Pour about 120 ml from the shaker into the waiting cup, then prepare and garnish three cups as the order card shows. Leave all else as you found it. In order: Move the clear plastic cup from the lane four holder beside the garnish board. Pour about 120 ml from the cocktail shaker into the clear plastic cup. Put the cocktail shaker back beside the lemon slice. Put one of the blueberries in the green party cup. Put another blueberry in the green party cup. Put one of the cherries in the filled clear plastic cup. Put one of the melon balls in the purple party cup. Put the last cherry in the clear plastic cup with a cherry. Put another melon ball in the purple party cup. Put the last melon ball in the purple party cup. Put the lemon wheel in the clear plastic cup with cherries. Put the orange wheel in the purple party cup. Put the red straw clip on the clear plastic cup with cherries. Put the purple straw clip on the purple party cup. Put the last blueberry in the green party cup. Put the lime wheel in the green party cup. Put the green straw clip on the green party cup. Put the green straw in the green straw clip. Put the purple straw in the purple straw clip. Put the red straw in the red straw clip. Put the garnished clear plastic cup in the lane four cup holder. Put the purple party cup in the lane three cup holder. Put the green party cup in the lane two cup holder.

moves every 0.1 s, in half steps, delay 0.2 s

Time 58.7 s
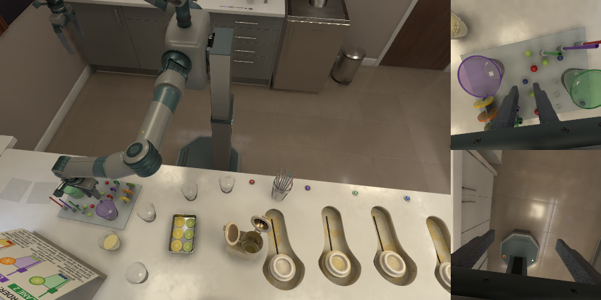C555 R319702549500600500508500600128e363649621 L361782378501600500403501525027e441684373

L506508503
hold
hold
hold
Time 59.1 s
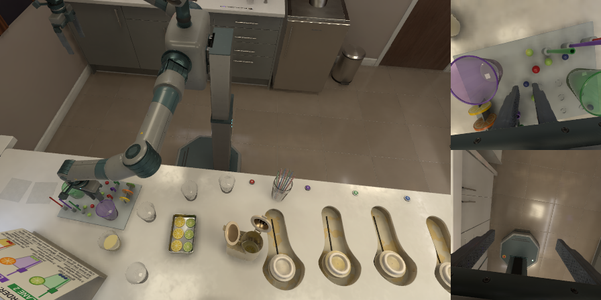C555 R319702550500600500508500600128e363649621 L362786378500600500403500525027e440685373

hold
hold
hold
L502498500
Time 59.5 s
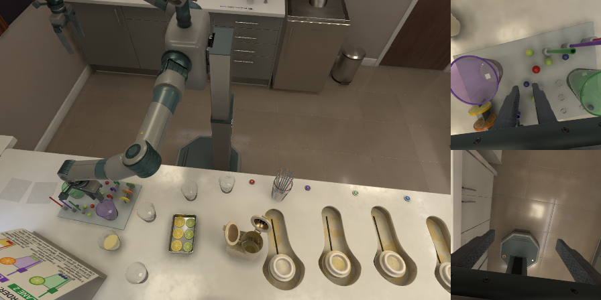C555 R319702550500600500508500600128e363649621 L362786378500600500403500525027e440685373

hold
hold
hold
L502506502500500500497
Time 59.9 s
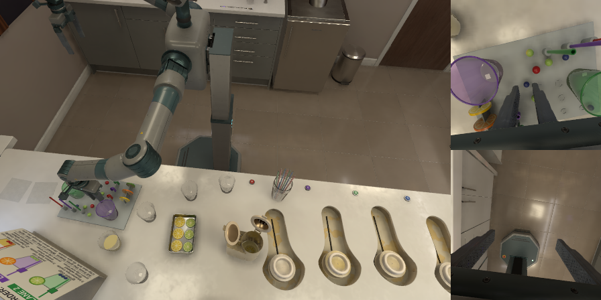C555 R319702550500600500508500600128e363649621 L362786378500600500403500525027e440685373

L502516502
L502532502
L502542502
L502540502
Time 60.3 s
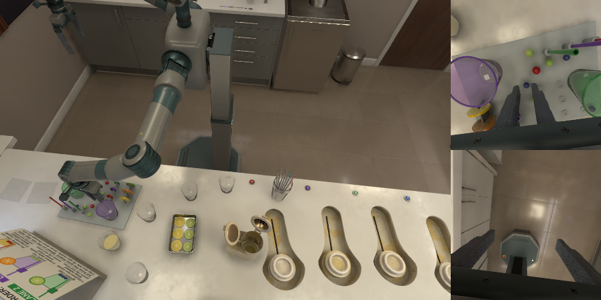C555 R319702550500600500508500600128e363649621 L361789378500600500403500525024e440686373

L502530502
L502516502500500502497
hold
hold
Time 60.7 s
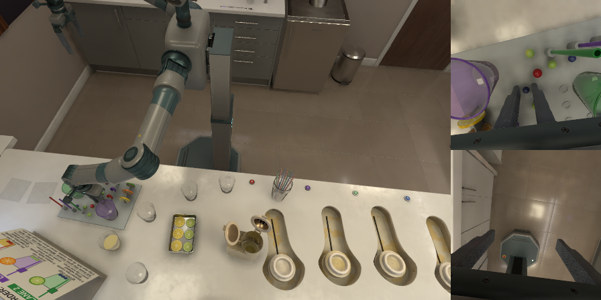C555 R319702549500600500508500600128e363649621 L361795378500600500403500526021e438689373

L502496502500500500497
hold
L502498502500500500497
hold
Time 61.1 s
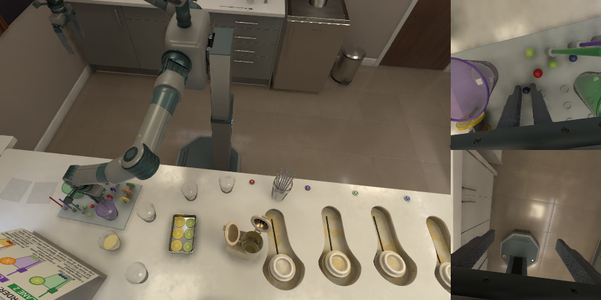C555 R319702550500600500508500600128e363649621 L361795378500600500403500526018e438689373

L502498502500500500497
hold
L502494502
L502484500500500500497
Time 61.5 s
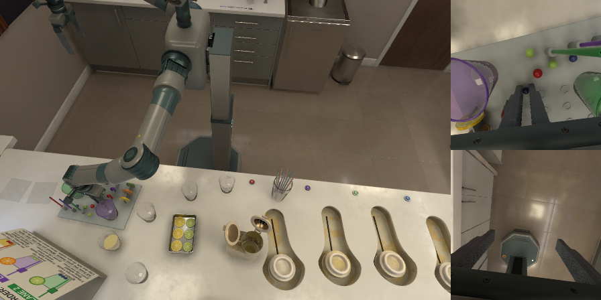C555 R319702550500600500508500600128e363649621 L361795378500600500403500526013e438689373

L502468502
L497442504
L488420508
L467406514
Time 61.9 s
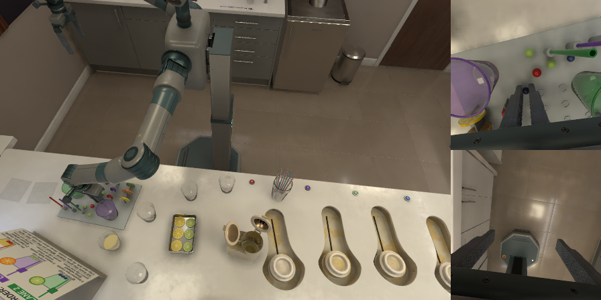C555 R319702549500600500508500600128e363649621 L361791378500600501403500525013e439687373

L443406521
L419420529
L404438534
L399460537e406578524
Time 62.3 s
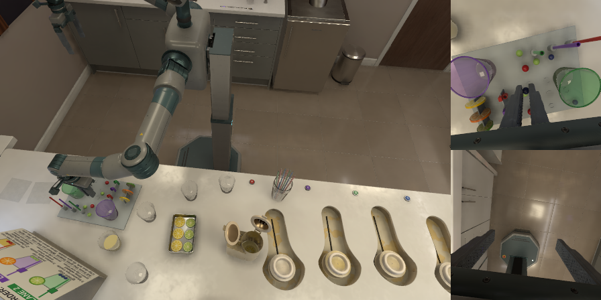C555 R319702550500600500508500600128e363649621 L352775381500600501403500526013e435690374

L403478536
L425488530
L451494521498500502500
L477496512
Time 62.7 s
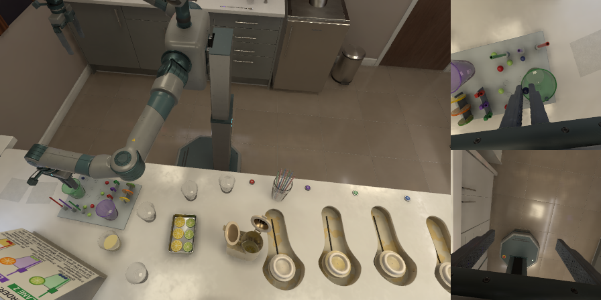C555 R318702549500600500508500600128e363649621 L334770387500600501403500525013e420702378

hold
hold
L502498500
hold
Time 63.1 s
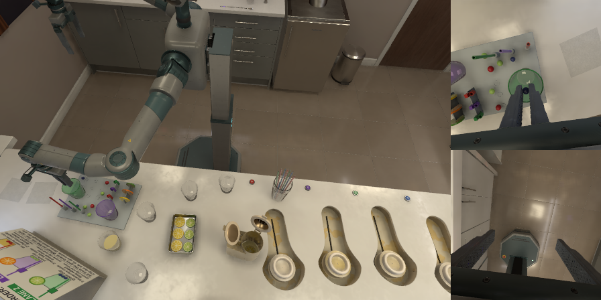C555 R319702550500600500508500600128e363649621 L331769388500600500403500525013e417704379

L502500502
L502506502
L504518503
L504540501
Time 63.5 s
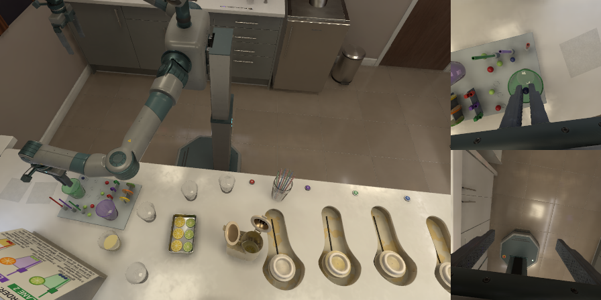C555 R318702550500600500508500600128e363649621 L331770388500600500403500525013e416704379

L504558501
L502568500
L502568502
L502554502
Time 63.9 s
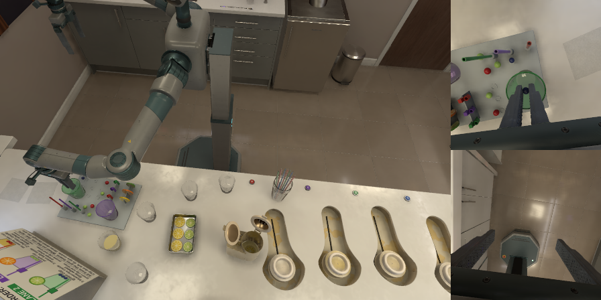C555 R319702550500600500508500600128e363649621 L331780388500600500403500525013e416707380

L502538502
L504520503
hold
hold
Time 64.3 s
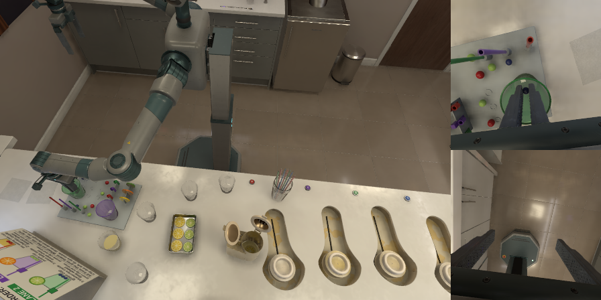C555 R319702550500600500508500600128e363649621 L331788388500600500403500526013e416710381

hold
L502496500500500500506
hold
L502494502
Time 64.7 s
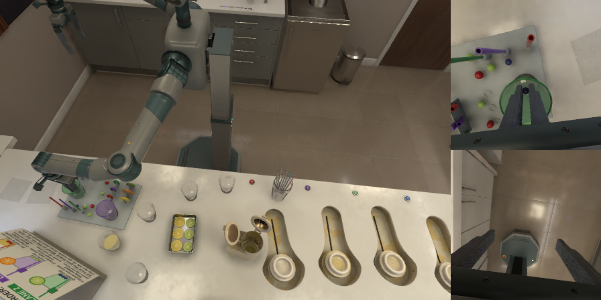C555 R319702550500600500508500600128e363649621 L331788388500600500403500525019e416710381

L504486503
L504472503
L502446500
L502424502
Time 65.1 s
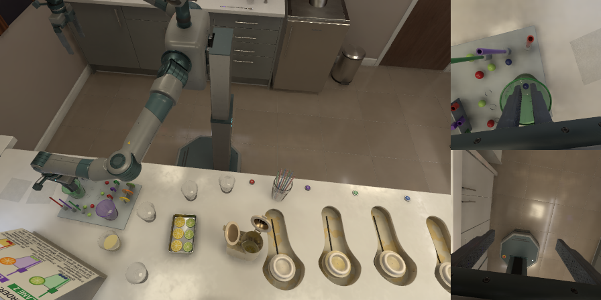C555 R319702549500600500508500600128e363649621 L331787388500600500403500525019e416709380

L502410511
L501414525
L499440559
L495472589500500500505
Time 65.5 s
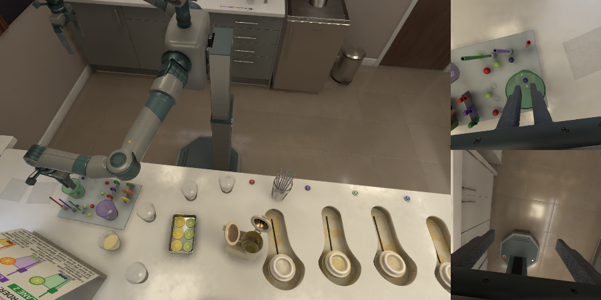C555 R319702550500600500508500600128e363649621 L331773389499600500403499526019e417705380

L493512598
L494540584500500498503
L499564557
L501574535
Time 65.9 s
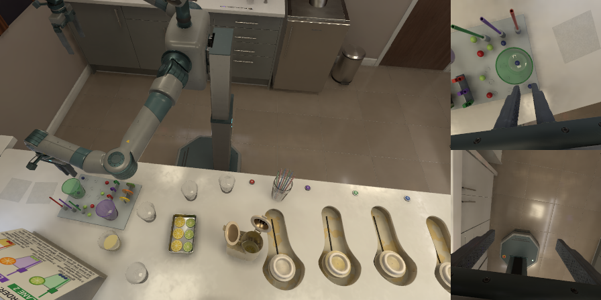C555 R319702550500600500508500600128e363649621 L330772405500600500403500526026e412708382

L503564517e492522509
L502544511
L503520507
L503508505
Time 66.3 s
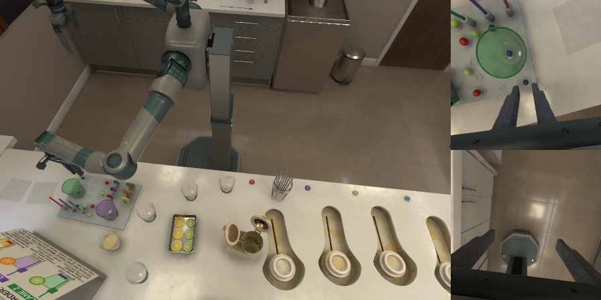C555 R319702549500600500508500600128e363649621 L329784409500600500403500525026e411712383

hold
hold
hold
L502506500
